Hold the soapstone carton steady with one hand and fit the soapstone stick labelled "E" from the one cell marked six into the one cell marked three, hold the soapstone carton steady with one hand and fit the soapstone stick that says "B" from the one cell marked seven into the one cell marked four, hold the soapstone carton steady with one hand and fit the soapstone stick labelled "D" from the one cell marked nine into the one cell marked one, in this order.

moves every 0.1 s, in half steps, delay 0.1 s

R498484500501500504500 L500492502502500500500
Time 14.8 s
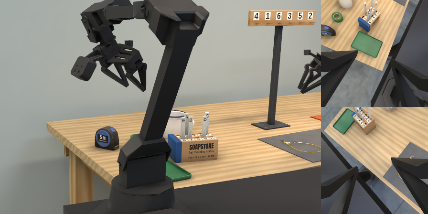C514 R599570600448585506514502599066 L482560551543583535567496426066

R492486501501498504500 L501494504503502505500
R483486503499494506491 L505494507503508509495
R465490504497488506500 L509494516505516519500
R444496509495482507483 L516494525507526530493
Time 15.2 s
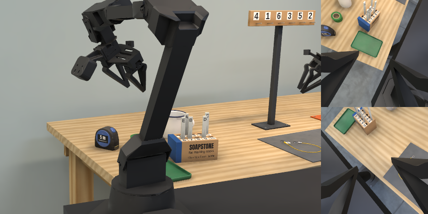C514 R598570600447585504511502599066 L483560551542584534565498424061

R423502511492476509500 L522498538509540544500
R409508513490470512475 L530500550511552555493
R400514515489466514500 L537504559515560565500
R398520517489464518488 L543506568518566570493
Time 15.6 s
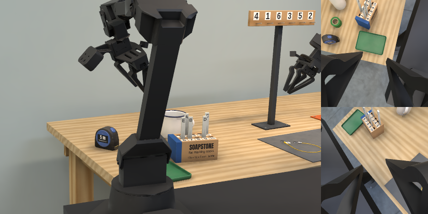C514 R586572601444582492494506600041 L487562557526592529543515411047

R398524517490466521500 L546506573522568573500
R398526517490466523494 L548508575524570573493
R398528515492468525500 L550508576524572573500
R400530515493470527497 L552510578526572573492
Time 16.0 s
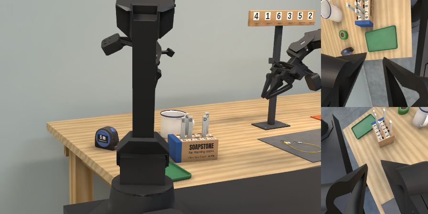C514 R570578604439576476473509596027 L493565567500594533499533406033

R402532514493470529500 L554512578526572571500
R404532514495472532500 L557514581526572571495
R411530513497474532500 L557520581525574569500
R421528513497478532500 L560528579522576571497
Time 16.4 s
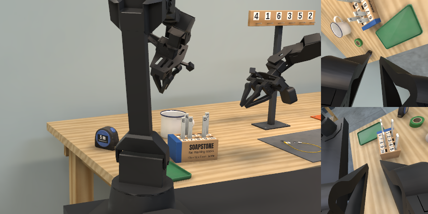C514 R556585605434566464457506590024 L501567579481585549451535420020

R435520511497484528500 L560534577521576568500
R452510510498488522500 L560538575519576566500
R466500508499494516500 L557538569518570560500
L551536559513562553500
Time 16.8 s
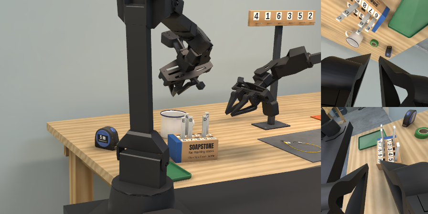C514 R548591606430558458449501586024 L510573591475571566415518450017

L543528548511550542500
L532522536507536530500
L523514522505524519500
hold
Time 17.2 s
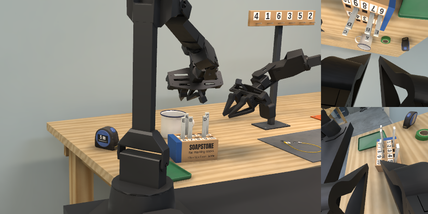C514 R548591606430557457449501586024 L515577597478563574405502470017

L507502505
hold
hold
R489484502 L502500502
R484490497501498504500 L497504504502500500500
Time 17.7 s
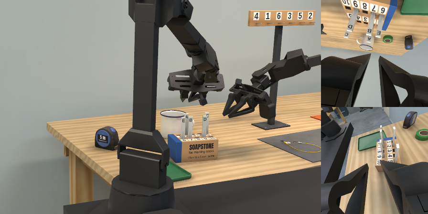C514 R548591606430557457449501586024 L515577598479562575404501472017

R470502495503496505500 L497512508
R456516495505496505500 L494522511502498498500
R448528493505496507500 L494530513503496496500
R448534493 L496532513
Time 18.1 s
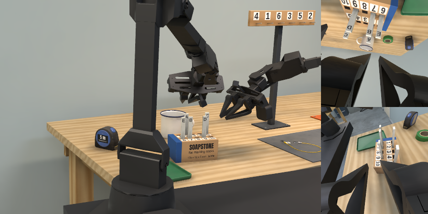C514 R544594606430557457447499585024 L515580599479562575404501472017

R456534497503498507500 L496532511
R468530499503498507500 L496526510
R482528501 L497522506502500500500
R493528505501500504500 L497518504
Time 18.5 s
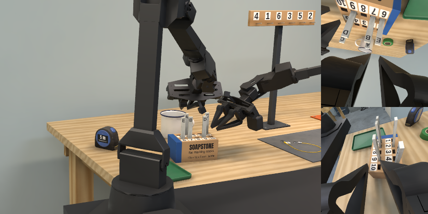C514 R539603605430557457446498584024 L515584600478562576405503470017

R499526506500502502500 L500514502
R503524509 L500510500500500500500
R505522509
R507526509
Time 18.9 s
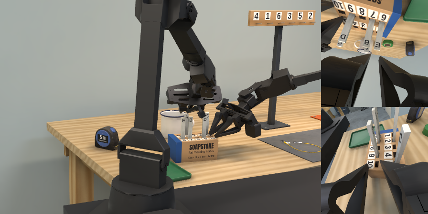C514 R538606606429556457446497584024 L514587600478562576405503470017

hold
R507528505
hold
hold
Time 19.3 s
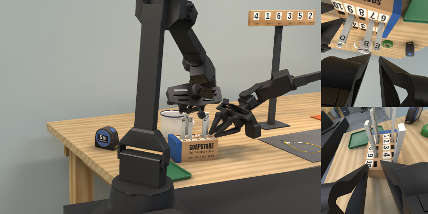C514 R538606606428555457447497585024 L514587600478562576405503470017

L500502502
L500504502
L498510502
L498514500500498498500
L498518500
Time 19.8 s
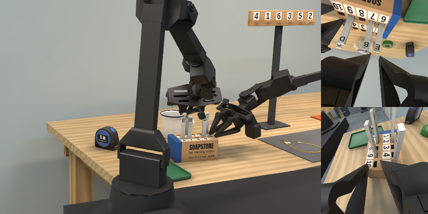C514 R538606606428555457447497585024 L514588601478562576405503470017

L498520500
L500516500
L500512500
hold
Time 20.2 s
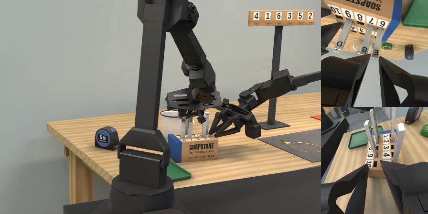C514 R538606606428555457447497585024 L514591600478562575405504468017

hold
hold
L500500502500500500490
hold
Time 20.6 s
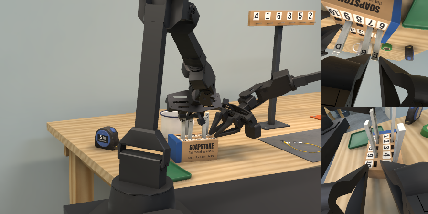C514 R538606606428555457447497585024 L514592600477562575405504469016

hold
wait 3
L501466506506500499500
L505436509511502496500
L505412509513502496500
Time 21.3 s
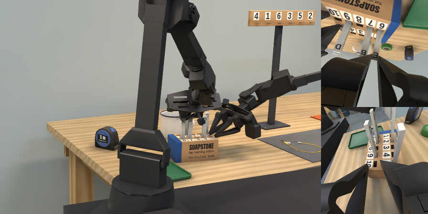C514 R538606606428555457447497585024 L514592600477562575405503469011

L505390509
L503380507
L503378505
L503382505
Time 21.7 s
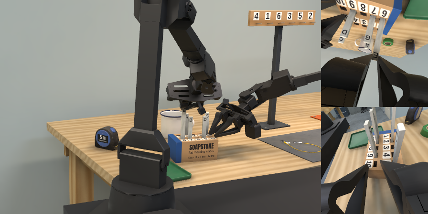C514 R538606606428555457447497585024 L514581601478561576405503470011

L503392507509500493500
L505420521505500497500
L508448536502498498500
L526464547502498498500
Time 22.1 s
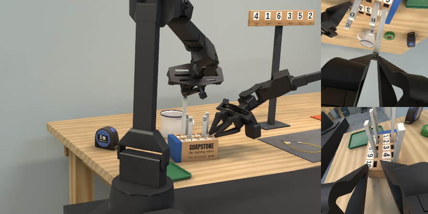C514 R538606606428554457447497585024 L515571602479561576405503470011

L546480551
L545488554
L535492555
L520502540502502500500
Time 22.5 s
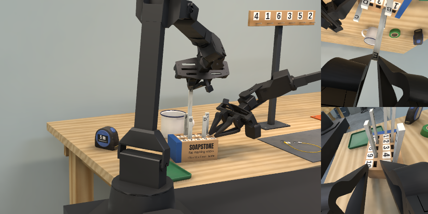C514 R538606606428554457447497585024 L521571610478562575405503470011

L510512522
L506514511
L505510507502500498500
hold
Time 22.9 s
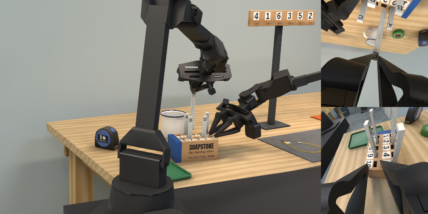C514 R538606606428554457447497585024 L522574612478562575405503470011

hold
hold
hold
L504500501
L504504501
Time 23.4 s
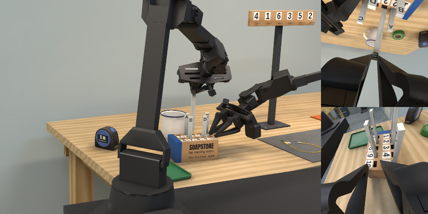C514 R538606606428554457447497585024 L522575613478562575405503469011

L506508501
L506508501
L506508501
L504508501
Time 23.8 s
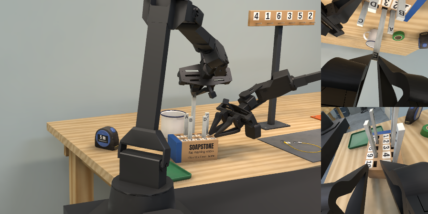C514 R538606606428554457447497585024 L523576613478562575405504469011

L504510501
L504510501
L504508501
hold
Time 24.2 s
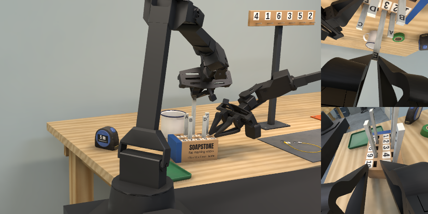C514 R538606606428554457447497585024 L523578613478562575405504469011

hold
hold
L500508498504502501500
L501520496506500501500
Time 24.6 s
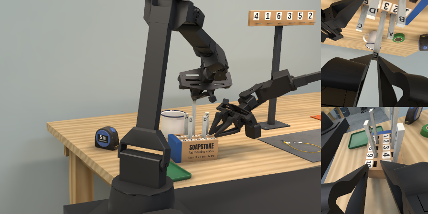C514 R538606606428554457447497585024 L523579613478562575405503469011

R508526501 L501538496
L502550498
L502554498
L502552498
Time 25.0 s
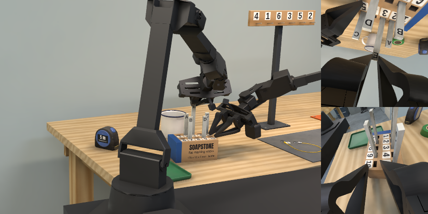C514 R538606606428554457447497585024 L522586612477561576405504468011

L502540498
L502530500500502500510
L502516500500502500506
hold
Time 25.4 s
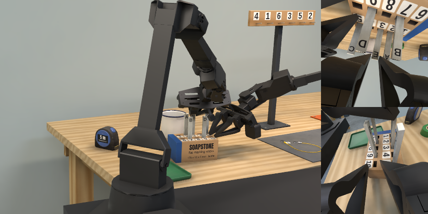C514 R538606606428554457447497585024 L522592612477561576405504469019

hold
hold
hold
L501464504507500497500
L503434507511500496500
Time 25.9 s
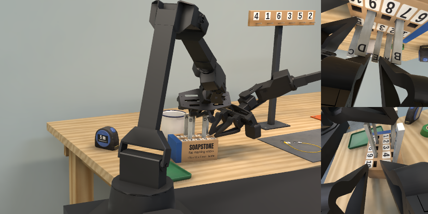C514 R538606606428554457447497585024 L523593612478561576405504469017

L503414507
L503400505513500494505
L498400486515500494500
L490414462
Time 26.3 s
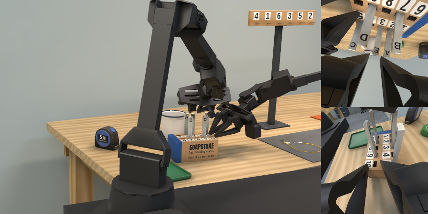C514 R538606606428554457447497585024 L522587612478560577405504469022

L485432445513500498500
L482454438
L488486453506500501500
L495514473502500502500
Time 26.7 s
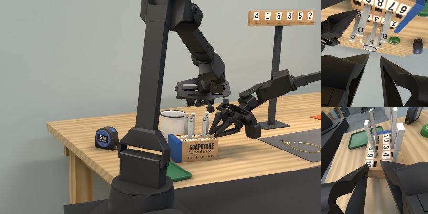C514 R538606606428554457447497585024 L520583603477558578405505469022

L498520487
L501516496
hold
L502506500500502502500
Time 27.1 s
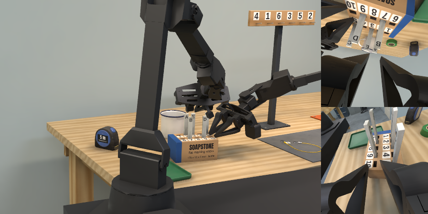C514 R538606606428554457447497585024 L520587602477558578405504468022

hold
hold
L502500500
L502502500
L502506500
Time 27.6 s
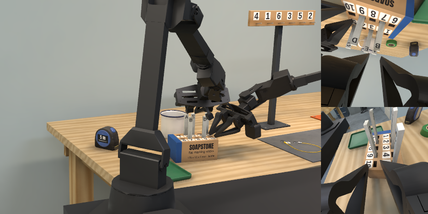C514 R538606606428554457447497585024 L520587602477558578405504469022

L500510500
L500514500
L500516500
L500516500
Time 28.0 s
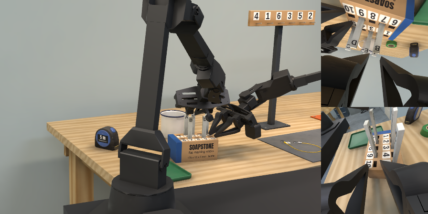C514 R538606606428554457447497585024 L520589602477558578405504469022

L500516500
L500512500
L500508500
hold
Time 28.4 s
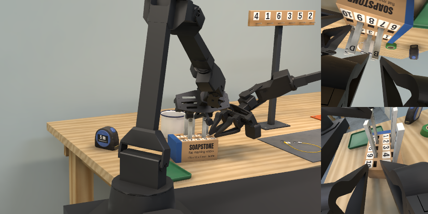C514 R538606606428554457447497585024 L520591602477558578405504469022

hold
hold
L500500500502500500485
hold
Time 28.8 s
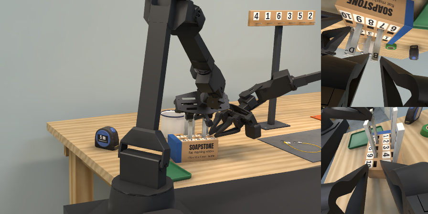C514 R538606606428554457447497585024 L520592602477558578405504469013

hold
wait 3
L499466504507500497500
L501434508511500496500
L501410508513500494500
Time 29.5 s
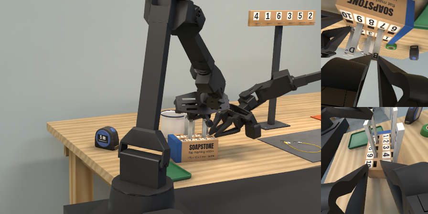C514 R538606606428554457447497585024 L520592602477558578405504469011

L501388508
L499380506
L499380504511500494500
L497384504
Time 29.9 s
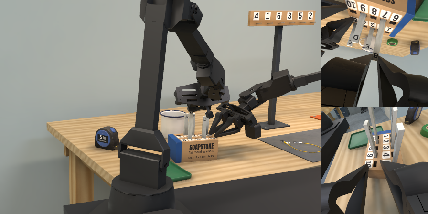C514 R538606606428554457447497585024 L520583602477557579405504470011

L499392506509500493500
L503420521505498495500
L510446536502498498500
L530462548500498498500
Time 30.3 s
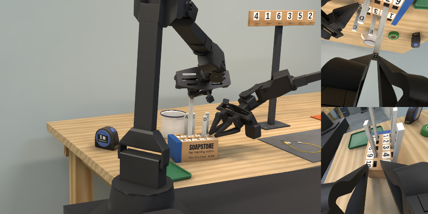C514 R538606606428554457447497585024 L520573603478557579405505470011

L548478553500500500500
L547488555
L534492552
L520502540
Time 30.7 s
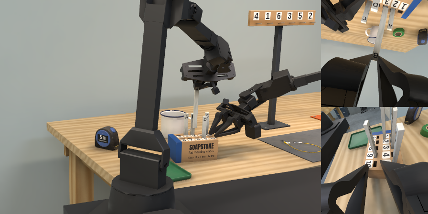C514 R538606606428554457447497585024 L526571610478558578405504470011

L510510522502500498500
L506512511
L507508505
hold
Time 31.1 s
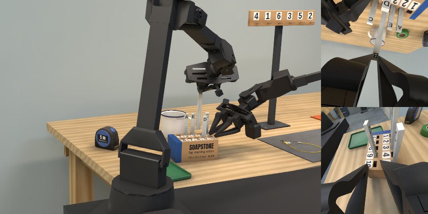C514 R538606606428554457447497585024 L527574613478558578405505470011

L504502501502502500500
L504498501
hold
hold
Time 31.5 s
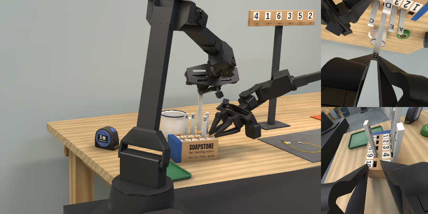C514 R538606606428554457447497585024 L527575614478558578405505470011

L504498501
L506502501
L506506501
L506508501
L506508501
